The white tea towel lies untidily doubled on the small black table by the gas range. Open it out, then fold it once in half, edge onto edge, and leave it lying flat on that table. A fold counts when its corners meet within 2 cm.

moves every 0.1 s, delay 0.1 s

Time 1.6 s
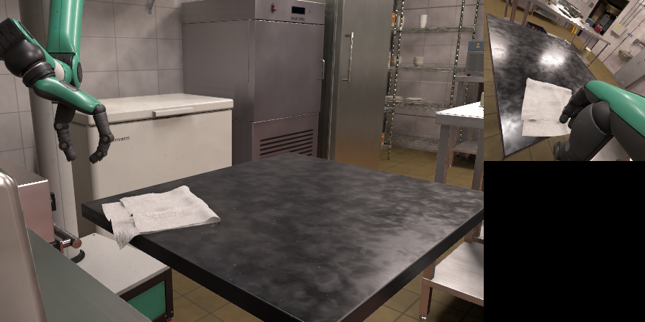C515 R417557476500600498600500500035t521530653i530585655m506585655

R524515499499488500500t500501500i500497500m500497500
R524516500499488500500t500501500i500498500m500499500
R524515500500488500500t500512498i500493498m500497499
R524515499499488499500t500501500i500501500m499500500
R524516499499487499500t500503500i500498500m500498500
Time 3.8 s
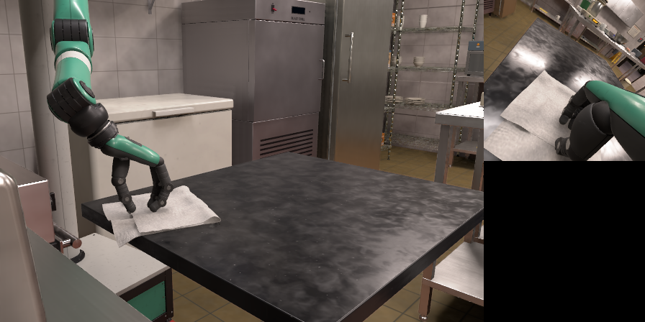C515 R444584475502600497591500542027t521535653i530582654m506582654

R500504500
R500503500
R500503500
R500503500
R500504501
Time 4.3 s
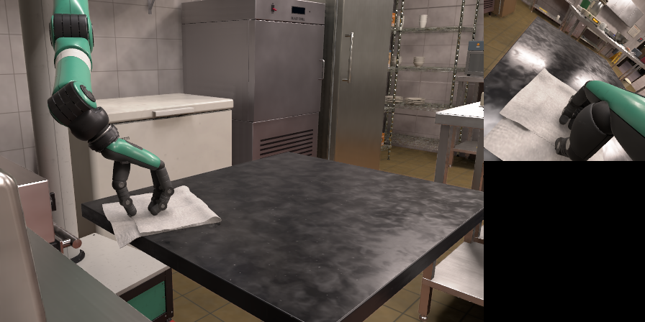C515 R444586474502600497591500542027t521535653i530582654m506582654

Rt500499501
Ri500500501
R499503501t500502500i500498500m500497500
Rt500505500i500496500m500496500
R499503501i500495500m500496500
Rt500505500m500496500
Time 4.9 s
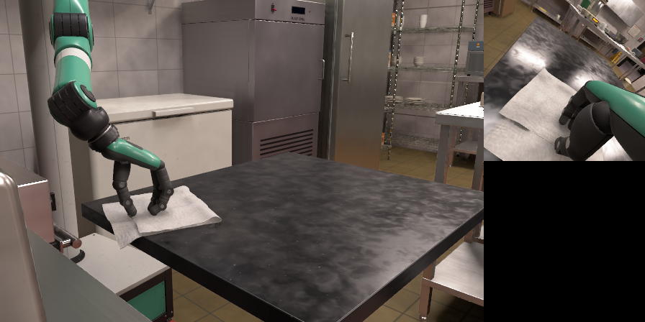C515 R444586474502600497591500542024t522536653i530580654m506579654

Rt500505500i500495500m500496500
Rt500505500i500494500m500496500
Rt500505500i500494500m500496501
Rt500506499i500493499m500496500
Rt500506499i500498499m500495500
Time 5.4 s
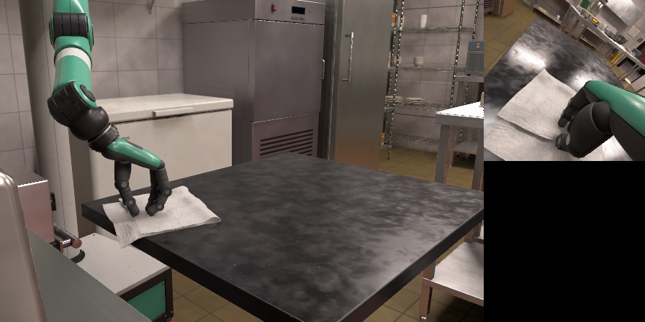C515 R445586474502600497591499542012t521542654i530575656m506573655

Rt500506500m500494500
hold
Rt500500499m500497500
Rt500505498i500496499m500497498
Rt501509497i500493499m500495498
